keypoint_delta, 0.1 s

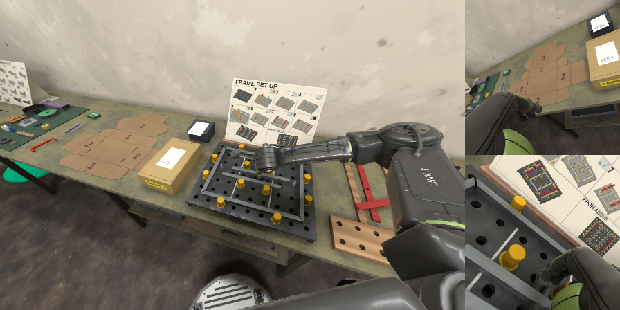R 115 515 408, 1 100 0, 29 0 96, 10, tips 15 34 124, 24 59 125, 6 59 125, -10 40 64, -21 39 58. L -473 212 120, 0 100 0, 18 0 -98, 96, tips 15 12 123, 21 -106 124, 4 -106 125, -13 -107 122, -28 -104 102. Base. Head -10 45. Camera 1391, 0 71 71, 100 0 0

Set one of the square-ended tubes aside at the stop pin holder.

R500484500503500510497500490t502517494i499492497m499492496r500500497l501500497 L500500500500500500500500500 B500500500 E500500
